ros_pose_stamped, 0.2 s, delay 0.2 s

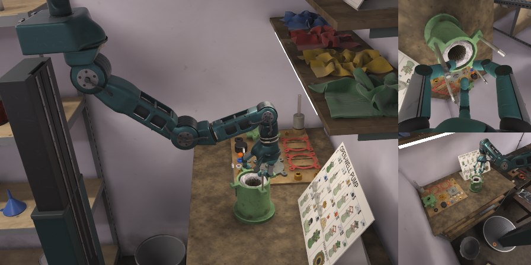R 571 86 221, -28 45 -85, -49 70 53, 39, tips 0 -28 152, 24 14 152, -24 14 152. Base. Camera 466 -1160 1041, -6 88 -47, 100 2 -8
pose: {position: {x: 0.5707, y: 0.0861, z: 0.2206}, orientation: {x: 0.285, y: -0.918, z: -0.265, w: 0.071}}
gripper: {position: 0.0389}
thumb: {thumb_x: 0.0000, thumb_y: -0.0279, thumb_z: 0.1520}
index: {index_x: 0.0239, index_y: 0.0138, index_z: 0.1521}
middle: {middle_x: -0.0241, middle_y: 0.0139, middle_z: 0.1521}
base: {forward: 0.0000, left: 0.0000, turn_left: 0.000}

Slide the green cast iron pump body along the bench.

pose: {position: {x: 0.5670, y: 0.0576, z: 0.2203}, orientation: {x: 0.268, y: -0.923, z: -0.265, w: 0.076}}
gripper: {position: 0.0412}
thumb: {thumb_x: 0.0000, thumb_y: -0.0305, thumb_z: 0.1526}
index: {index_x: 0.0241, index_y: 0.0140, index_z: 0.1523}
middle: {middle_x: -0.0243, middle_y: 0.0141, middle_z: 0.1522}
